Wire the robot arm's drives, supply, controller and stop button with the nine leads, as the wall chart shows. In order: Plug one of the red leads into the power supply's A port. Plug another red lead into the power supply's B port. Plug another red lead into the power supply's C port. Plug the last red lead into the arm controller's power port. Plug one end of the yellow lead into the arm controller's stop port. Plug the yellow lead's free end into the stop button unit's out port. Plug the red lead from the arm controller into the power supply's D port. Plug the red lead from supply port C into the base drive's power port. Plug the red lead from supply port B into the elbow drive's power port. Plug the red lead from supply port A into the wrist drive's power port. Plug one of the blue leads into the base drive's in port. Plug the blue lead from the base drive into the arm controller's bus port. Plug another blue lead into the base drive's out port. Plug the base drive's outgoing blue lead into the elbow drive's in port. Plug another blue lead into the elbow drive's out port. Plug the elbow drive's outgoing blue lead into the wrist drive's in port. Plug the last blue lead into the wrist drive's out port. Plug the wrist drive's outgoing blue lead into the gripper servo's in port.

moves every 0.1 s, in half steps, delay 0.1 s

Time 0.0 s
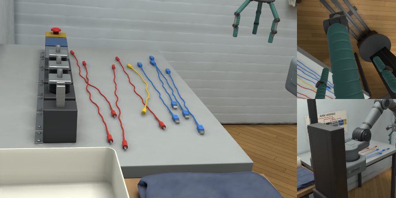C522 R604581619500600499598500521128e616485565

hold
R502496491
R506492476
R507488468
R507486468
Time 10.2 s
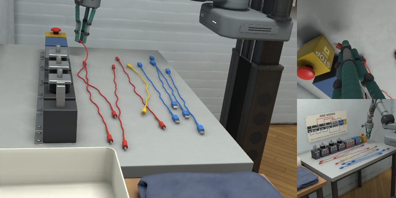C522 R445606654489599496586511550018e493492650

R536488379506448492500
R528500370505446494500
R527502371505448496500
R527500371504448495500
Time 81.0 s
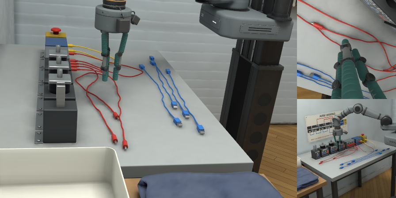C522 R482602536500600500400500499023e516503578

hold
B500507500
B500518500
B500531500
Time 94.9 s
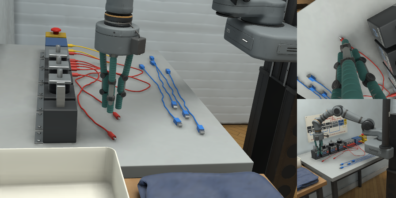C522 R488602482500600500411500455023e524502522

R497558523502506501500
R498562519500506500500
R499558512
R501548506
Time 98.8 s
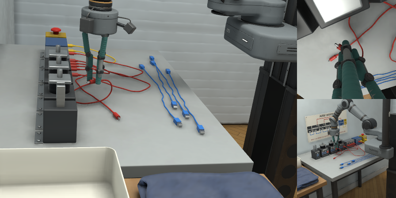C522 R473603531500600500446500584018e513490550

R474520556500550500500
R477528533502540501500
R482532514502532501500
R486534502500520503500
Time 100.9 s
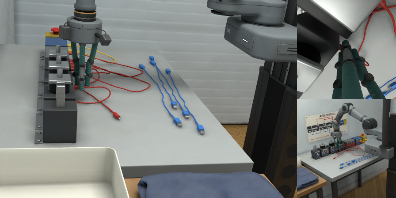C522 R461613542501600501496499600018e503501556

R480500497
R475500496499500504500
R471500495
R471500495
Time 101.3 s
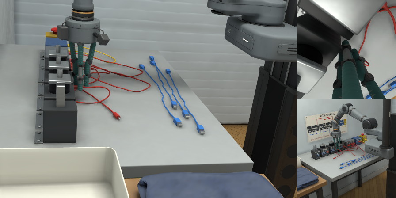C522 R460613542502600501496499600018e502503556

R497502500500498500500
R497502500499498502500
hold
hold
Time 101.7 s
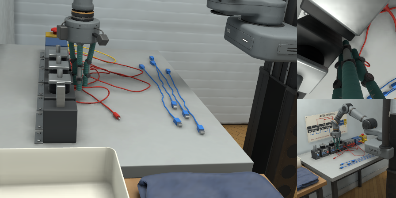C522 R460613542501600500496500600018e503501556

hold
hold
R499500502500500503500
R502500501
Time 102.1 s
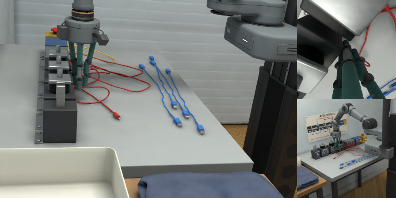C522 R460613542501600500496500600018e503502556

hold
hold
R502500501498500499510
R502496501500500497505
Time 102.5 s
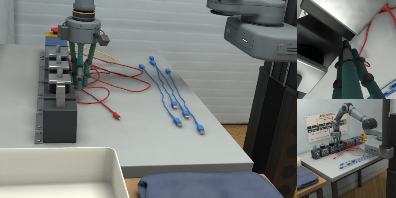C522 R460613542499600500496500600018e503501556

R506480502
R510464503
R524458506500496500500
R532462505500492500500
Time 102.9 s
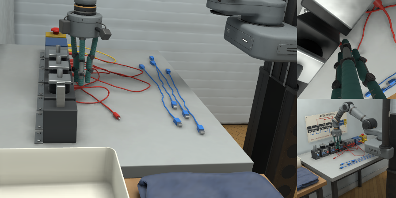C522 R462608543500600500496500600023e505498557

R530476501500482500500
R525488494500470500500
R521492486501460498500
R524492478501452498500
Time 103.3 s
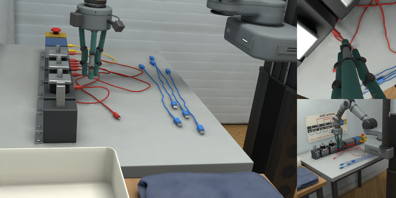C522 R467603543499600499482501598023e510490557

R529496469501442498500
R530498465500434500500
R528498461500432500500
R528498461501432498500
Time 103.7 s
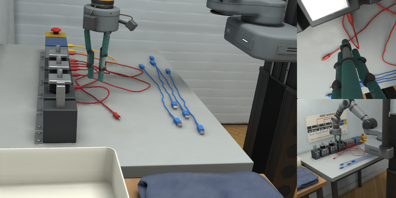C522 R473602536500600500442500581023e513488554

R526500460501432498500
R526500460500432500500
R528500458500432500500
R528500458500432500500
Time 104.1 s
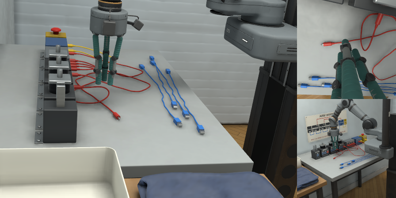C522 R479602527500600500409500541023e517487549

R526500460500434500500
R524500463498438499500
R522500469498444499500
R518500474500454500500
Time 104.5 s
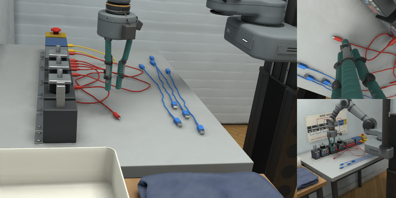C522 R486602518500600500401500486023e520487544

R516500477500464500500
R512500481500472500500
R505500491500484500500
R501500498
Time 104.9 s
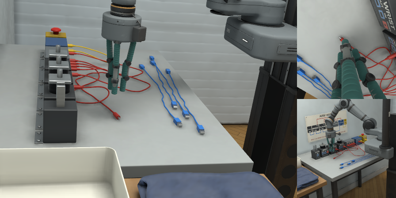C522 R489602513500600500408500461023e522487541

hold
hold
R500520510500504500509
R498542519501506498500
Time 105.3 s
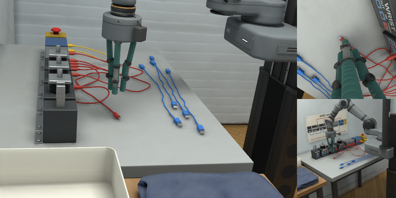C522 R489602513500600500408500460023e522487541

R497556523501506498500
R498562522500504500500
R502558514
R501548506499502502500
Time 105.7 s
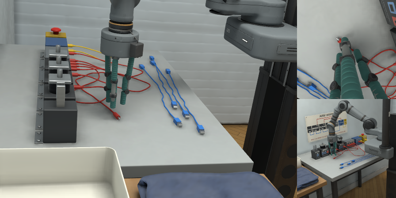C522 R489615518501600501407501464032e517493540

R499536502
R500526500
R500512500
R502504501
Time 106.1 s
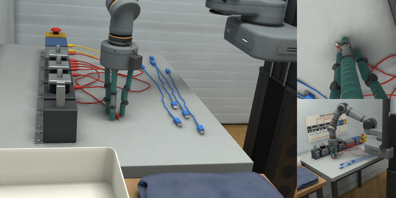C522 R489622519500600500407500464032e514499538

R502502501
hold
hold
hold
R500500500500500500482
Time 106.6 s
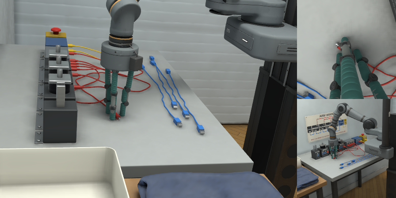C522 R489623519500600500407500464032e514499538

hold
hold
hold
hold
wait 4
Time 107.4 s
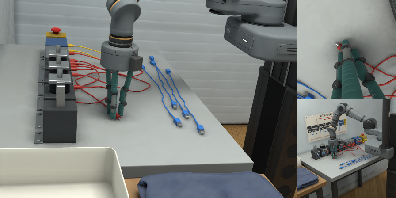C522 R489623519500600500407500464019e514499538

hold
hold
R500500500500500500495
hold
hold
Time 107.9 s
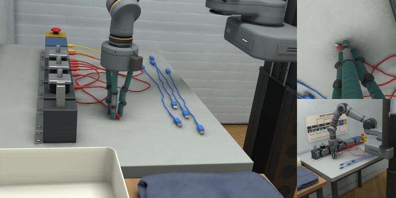C522 R489623519500600500407500464018e514499538

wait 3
R500482500500502500500
R500466500500506500500
R500468500500516500500
R497478500500528500500
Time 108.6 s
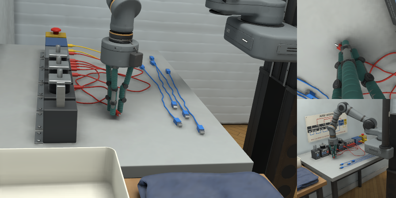C522 R488620519500600500406500466018e515496539

R496478499500542497500
R491470498500552497500
R491464498500562500500
R487462497500568500500
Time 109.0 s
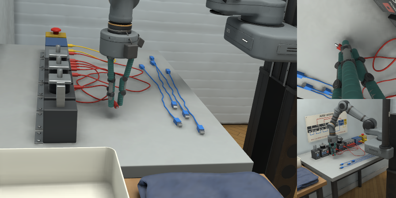C522 R488613518501600500400501496018e516493541

R484464498500570500500
R478466496500572500500
R471474495500572500500
R464484495500572500500
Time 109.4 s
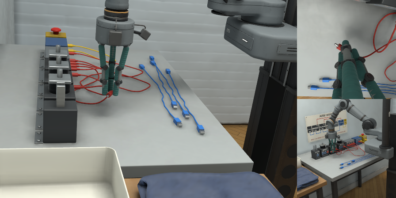C522 R485606518500600500409500542018e518489542

R461500492500572500500
R462514493500570500500
R469522494499564502500
R478526496499560502500
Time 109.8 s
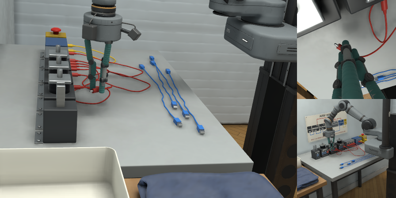C522 R476604516501600500451500587018e515494541

R485522496499548502500
R490522497499538502500
R491524498500524500500
R491526498500512500500
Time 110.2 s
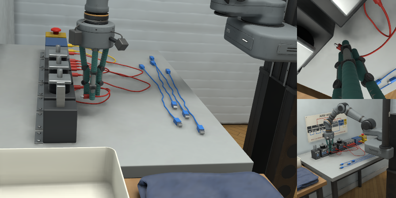C522 R472610516501600500487501599018e512499539

R494518498502506501500
hold
R500498500499500502500
hold
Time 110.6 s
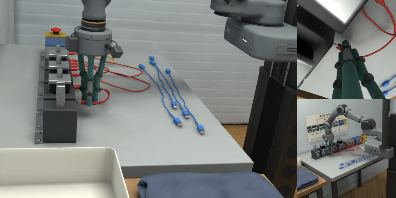C522 R471613515500600500494500600018e510502538

hold
R500502500
R498502499500504500500
R494500498500506500500
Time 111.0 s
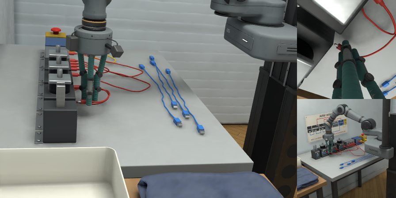C522 R471613515500600500493500600018e510502539

R490500497500504500500
R488500499
R488500499
R490500497
